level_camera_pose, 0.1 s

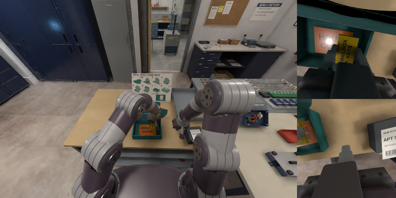R 201 634 361, 1 98 22, 100 0 0, 0. L 38 684 432, 0 98 18, 100 0 0, 50. Base. Camera 1644, 0 69 72, 100 0 0
R550659340501598522600500500000 L510671358500598518600500500050 B500500500

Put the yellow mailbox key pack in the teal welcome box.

L510682358500598518600500500040
